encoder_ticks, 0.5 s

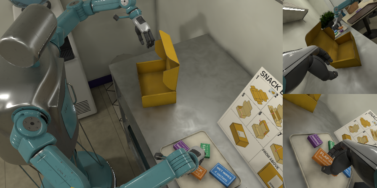R joints 68 50 -45 80 81 -69 -25, 613 -317 883, 0 0 -100, 74 67 0, 37, tips 15 19 125, 21 71 126, 4 72 125. L joints 88 72 -65 96 115 -64 -38, 529 315 992, 8 -15 -99, -53 83 -17, 35, tips 15 -22 124, 21 -72 125, 4 -72 126. Torso joints 228. Base. Camera 446 -764 1788, 2 68 -73, 99 -12 -8
2820,2618,1541,2954,2966,1261,1765,37,15,19,125,21,71,126,4,72,125,3048,2867,1305,3142,3356,1320,1613,35,15,-22,124,21,-72,125,4,-72,126,228,0,0,2048

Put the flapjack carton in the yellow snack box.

2915,2619,1525,3128,2922,1164,2016,22,16,34,122,21,61,124,4,67,124,3047,2867,1305,3142,3356,1320,1613,35,15,-22,125,21,-72,125,4,-72,126,228,0,0,2048
